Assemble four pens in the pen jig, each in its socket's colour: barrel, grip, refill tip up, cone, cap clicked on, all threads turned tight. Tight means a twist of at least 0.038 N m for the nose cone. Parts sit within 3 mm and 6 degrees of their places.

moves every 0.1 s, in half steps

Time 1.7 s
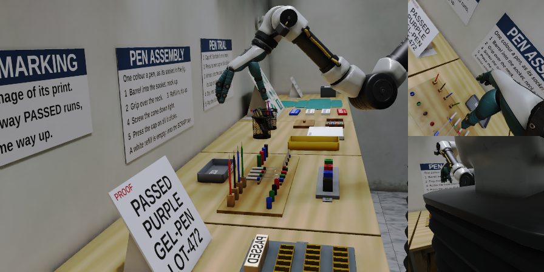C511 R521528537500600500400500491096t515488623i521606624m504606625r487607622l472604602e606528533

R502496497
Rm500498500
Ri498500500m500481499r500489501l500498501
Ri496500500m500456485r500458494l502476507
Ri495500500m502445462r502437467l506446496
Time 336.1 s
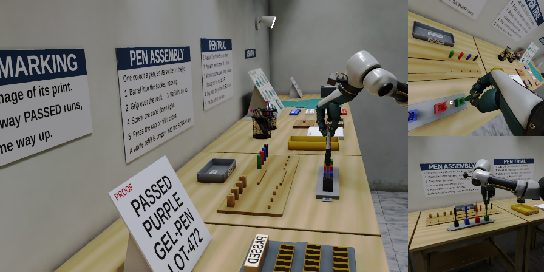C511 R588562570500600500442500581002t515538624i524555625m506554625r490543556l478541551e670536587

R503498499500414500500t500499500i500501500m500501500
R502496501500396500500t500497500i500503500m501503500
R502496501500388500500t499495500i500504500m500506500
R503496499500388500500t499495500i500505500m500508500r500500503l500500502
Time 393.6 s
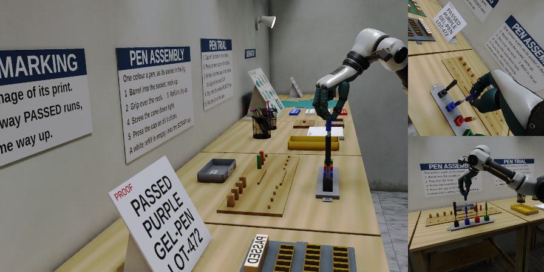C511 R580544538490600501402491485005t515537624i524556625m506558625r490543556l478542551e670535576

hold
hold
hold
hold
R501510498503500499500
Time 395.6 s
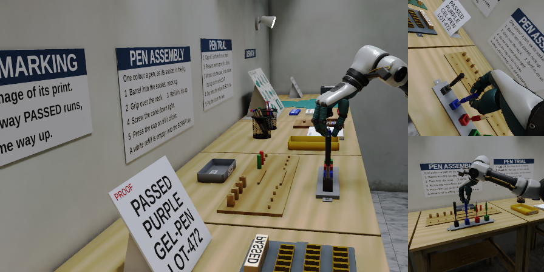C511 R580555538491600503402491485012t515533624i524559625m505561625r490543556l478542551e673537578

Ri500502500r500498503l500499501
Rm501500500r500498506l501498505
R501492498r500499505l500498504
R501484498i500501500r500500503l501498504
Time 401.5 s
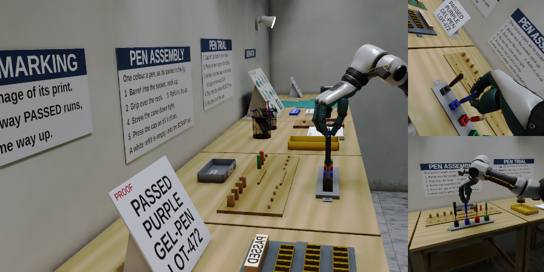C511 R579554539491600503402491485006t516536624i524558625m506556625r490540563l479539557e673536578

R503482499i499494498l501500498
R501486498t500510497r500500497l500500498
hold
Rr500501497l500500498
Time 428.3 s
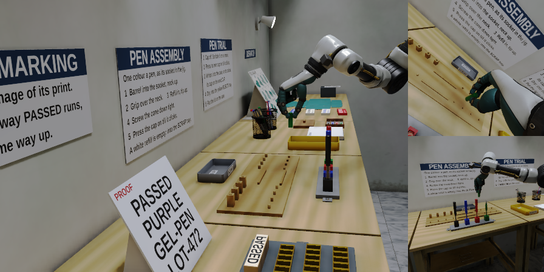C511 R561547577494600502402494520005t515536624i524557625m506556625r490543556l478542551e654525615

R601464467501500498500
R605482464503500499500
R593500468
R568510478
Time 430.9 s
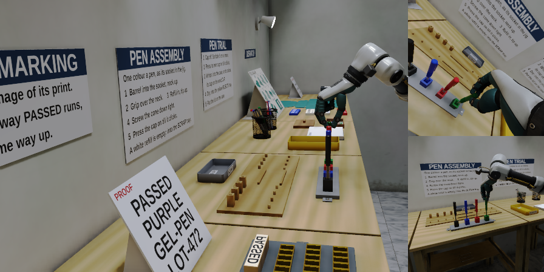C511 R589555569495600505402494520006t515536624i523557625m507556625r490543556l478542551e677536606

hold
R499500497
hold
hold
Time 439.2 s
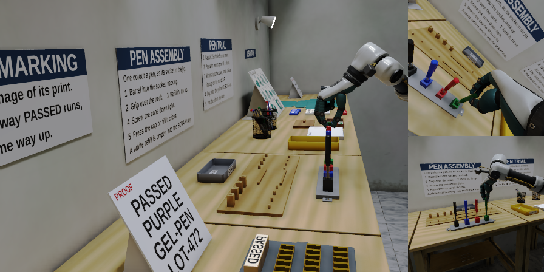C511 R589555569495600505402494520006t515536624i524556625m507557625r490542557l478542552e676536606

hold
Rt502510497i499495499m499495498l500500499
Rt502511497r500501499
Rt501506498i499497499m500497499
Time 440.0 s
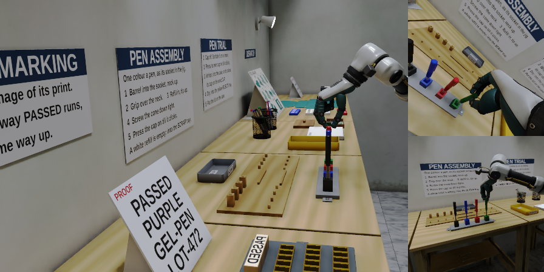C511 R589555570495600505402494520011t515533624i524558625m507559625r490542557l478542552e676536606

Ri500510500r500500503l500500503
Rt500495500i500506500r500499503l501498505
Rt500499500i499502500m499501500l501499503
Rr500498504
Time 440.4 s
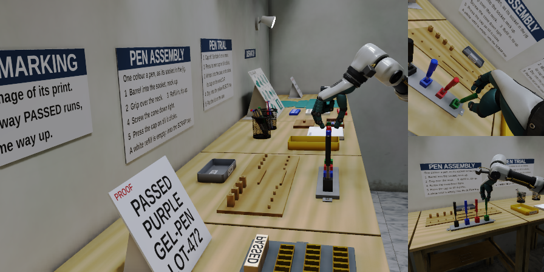C511 R589555569495600505402494520027t515526624i524567625m507568625r490541560l478540556e676536606

Rl500500502
R502486497r500499503
R502464497r500500502
R511448495499490502500r500500502l501500501
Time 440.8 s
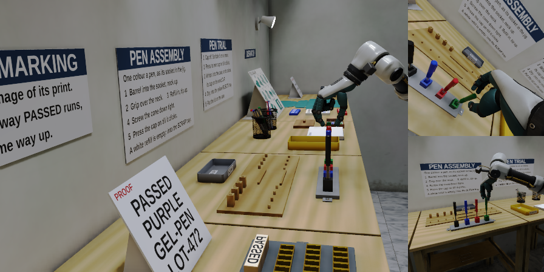C511 R589552569495600505402494520026t515526624i524567625m506567625r490540564l478540558e675536606

R527442492498478506500
R539448488496470509500r500501501
R542456487495466511500l500499501
R537468488496470509500
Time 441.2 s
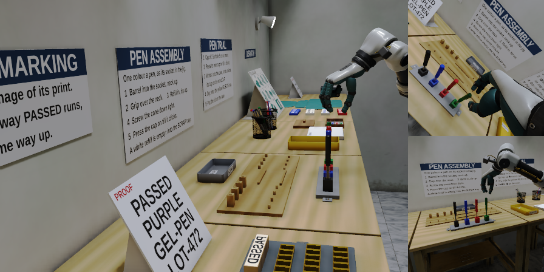C511 R594543568490599502401490504026t515526624i524568625m506567625r490540566l479540558e678534614

R526480491498480506500
R514490493499490502500
hold
R501496496500498500500
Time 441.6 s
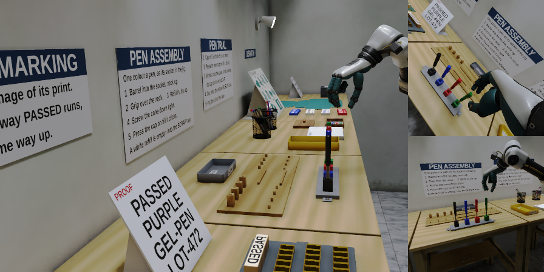C511 R599540567486599499401486491026t515526624i524568625m506567625r490540566l478539559e680533619

hold
hold
hold
hold
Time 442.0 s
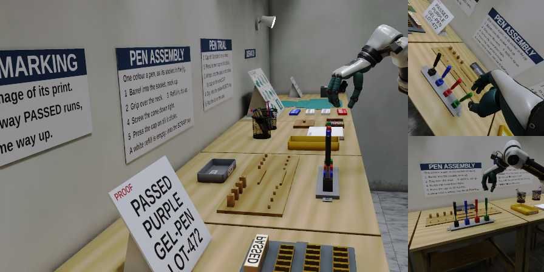C511 R598540567486599499401486491026t515526624i524568625m506567625r490540566l478539559e680533619

hold
hold
hold
hold
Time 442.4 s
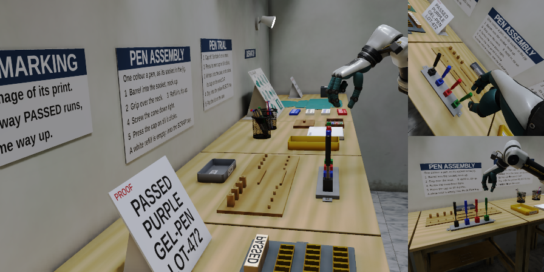C511 R598540567486599499401486491026t515526624i524568625m506567625r490540566l478539559e680533619

done
